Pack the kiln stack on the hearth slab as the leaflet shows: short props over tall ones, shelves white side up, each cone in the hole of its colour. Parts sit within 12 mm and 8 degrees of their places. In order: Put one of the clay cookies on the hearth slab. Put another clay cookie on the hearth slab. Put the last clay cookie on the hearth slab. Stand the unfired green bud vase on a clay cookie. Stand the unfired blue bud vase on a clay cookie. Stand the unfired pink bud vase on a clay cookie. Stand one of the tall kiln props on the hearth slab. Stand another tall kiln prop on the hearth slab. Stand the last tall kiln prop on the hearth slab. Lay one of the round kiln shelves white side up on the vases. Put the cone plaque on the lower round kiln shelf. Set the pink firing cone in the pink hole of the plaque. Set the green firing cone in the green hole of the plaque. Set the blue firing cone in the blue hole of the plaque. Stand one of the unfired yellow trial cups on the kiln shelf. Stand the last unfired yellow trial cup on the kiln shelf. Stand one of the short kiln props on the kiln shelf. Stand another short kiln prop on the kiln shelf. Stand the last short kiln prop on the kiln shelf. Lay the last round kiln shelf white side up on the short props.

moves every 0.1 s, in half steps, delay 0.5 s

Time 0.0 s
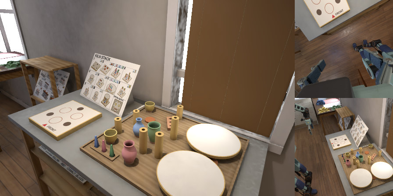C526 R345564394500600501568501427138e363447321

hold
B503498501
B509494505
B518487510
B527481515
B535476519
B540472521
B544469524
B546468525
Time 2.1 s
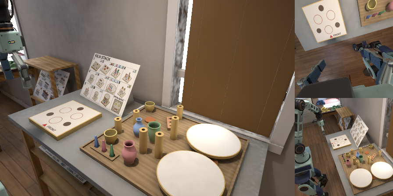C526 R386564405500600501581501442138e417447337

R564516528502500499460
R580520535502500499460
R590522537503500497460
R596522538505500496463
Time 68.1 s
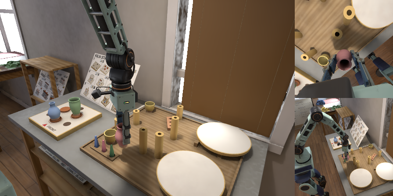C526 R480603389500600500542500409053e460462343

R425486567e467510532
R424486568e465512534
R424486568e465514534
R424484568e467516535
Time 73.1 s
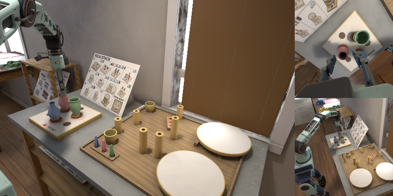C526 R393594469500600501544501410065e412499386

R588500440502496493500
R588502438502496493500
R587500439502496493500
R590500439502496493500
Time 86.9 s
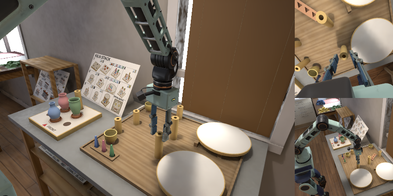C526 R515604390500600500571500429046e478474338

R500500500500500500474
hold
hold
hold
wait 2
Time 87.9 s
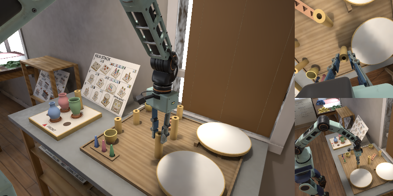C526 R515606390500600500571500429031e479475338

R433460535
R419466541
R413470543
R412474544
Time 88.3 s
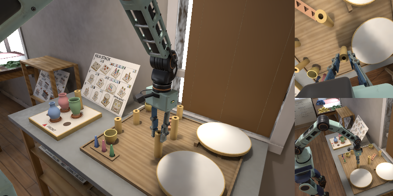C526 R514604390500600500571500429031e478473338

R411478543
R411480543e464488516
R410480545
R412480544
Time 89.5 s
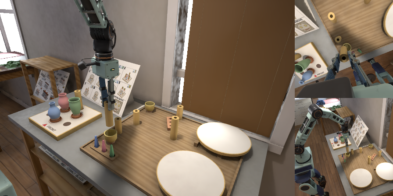C526 R460586416500600500571500429031e450460350

R409478544e468514527
R412480544e464516529
R412480544e461518532
R410480545e459522532
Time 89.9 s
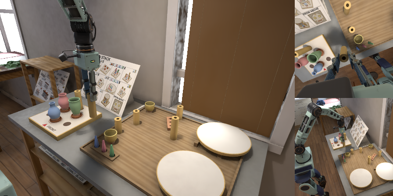C526 R440582426500600500571500429031e441461355

R409482544e457526533
R409482544e456528534
R412486544e453532534
R415496542e454540535
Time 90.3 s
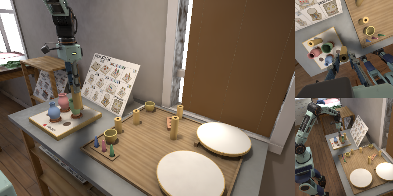C526 R420578436500600500571500429031e433464361

R424510537e458544534
R433522532e460544533
R445536527e463544531
R457548523e470544527
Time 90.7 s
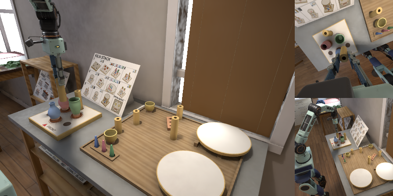C526 R400573446500600499571500429031e424469369

R467560517e476544525
R476570512e482544522
R485568507e487538519
R491558502502500499500e493530514
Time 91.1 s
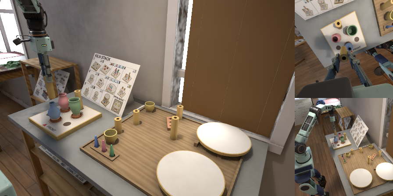C526 R383575454500600499571500429031e414479376

R496538501
R500516500
R502504499
hold
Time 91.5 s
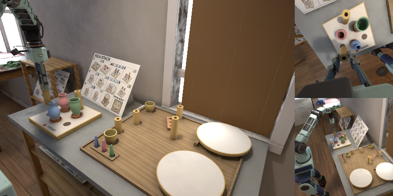C526 R375588458499600500571500429031e408490382

hold
R501510502
R503522500
R503524500
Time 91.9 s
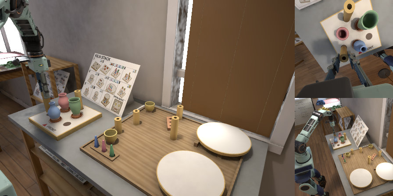C526 R374597459500600500571500429031e407495384

R500516500
hold
R499504498
hold
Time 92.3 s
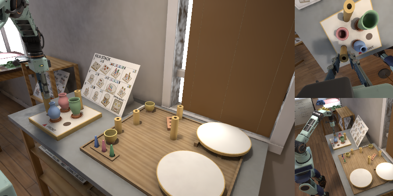C526 R374598459500600500571500429031e407495384

hold
R500500500
hold
hold
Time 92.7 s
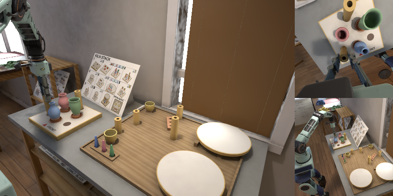C526 R375602459500600500571500429031e407497385

hold
R500500500500500500515
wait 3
R500496500
R499482498
R502464499
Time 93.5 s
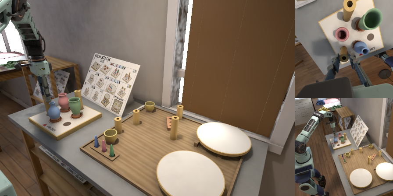C526 R375602459500600500571500429036e407497385

R510448497497500500500
R528446493
R555456488500500500500
R577472480
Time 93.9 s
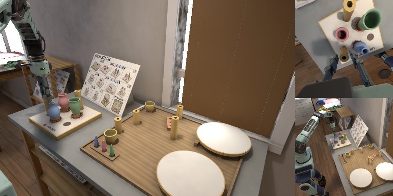C526 R375601459500600500571500429046e407497385

R593486478
R599496475
R603500474
R602500476
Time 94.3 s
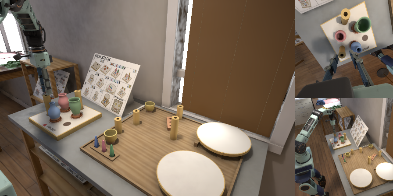C526 R379590458500600500571500429046e409491382

R602502476
R601502474e559484480
R602502473e559488477
R603500474498500501500e552490478
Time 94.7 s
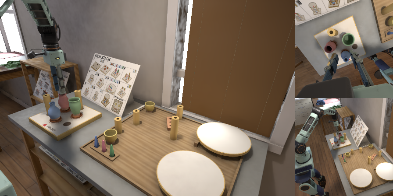C526 R400588452500600500571500429046e421481377

R601500474e549492478
R600500477
R602502476
R601502474
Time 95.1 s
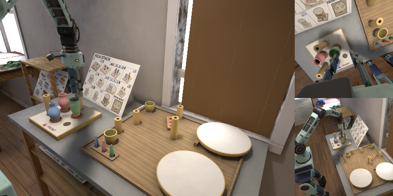C526 R422588447500600500571500429046e433475372

R601500474
R603500474
R602502476
R603502474
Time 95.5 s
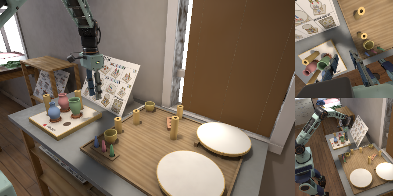C526 R445588441500600499571500430046e444473367

R602502476
R603502474
R601502474e549522481
R603500474
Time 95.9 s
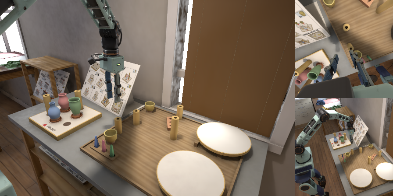C526 R468588435500600499571500430046e454474362

R599502475
R599502475
R600502477
R599504475500500500500
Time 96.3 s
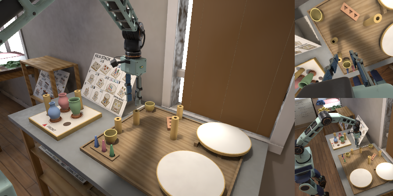C526 R491589430500600499571500430046e464477358

R590508477
R576510482
R548516489
R525518495
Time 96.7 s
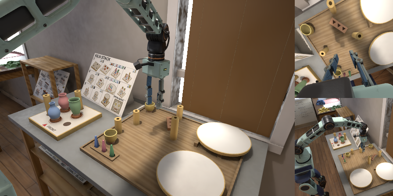C526 R513589424500600499571499430046e474483354

R509512498
hold
R500500500
hold
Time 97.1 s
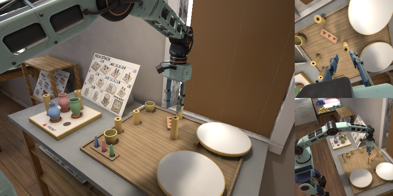C526 R532591420499600499571500430046e482493353

hold
hold
R500516500
R502534499502500499500
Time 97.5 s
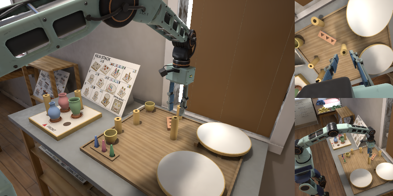C526 R533593419500600499571500430046e483496354

R502546499
R499548498
R497542500
R500528500
R500516500
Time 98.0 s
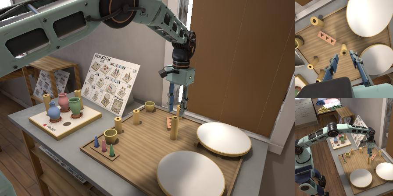C526 R534595419500600499571500430046e483496354

hold
R500502500
hold
hold
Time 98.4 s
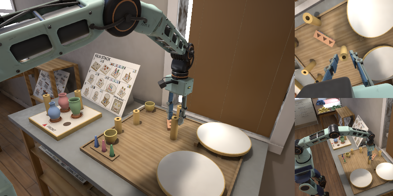C526 R534605419500600499571500430046e484501355

hold
R500500500500500500474
hold
hold
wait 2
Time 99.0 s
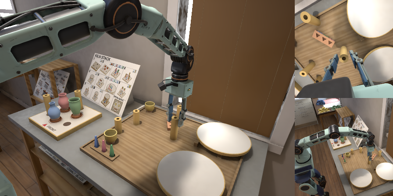C526 R534606419500600500571500430046e485502355

hold
R498490501
R498474501
R494454502
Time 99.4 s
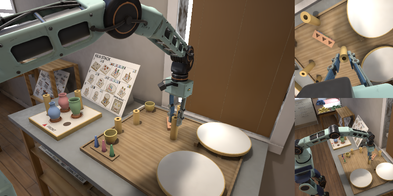C526 R534606419500600500571500430030e485502355

R484438503
R467434504
R451436507e479442487
R435444509
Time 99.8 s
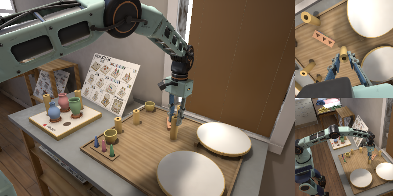C526 R533605419500600500571500430030e484501355

R425460510
R414474512
R402482513
R399490513
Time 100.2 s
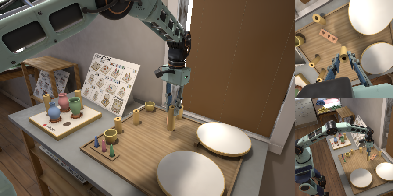C526 R528592420501600500571500430030e481492353

R398496514
R401498515
R395498514
R399498513
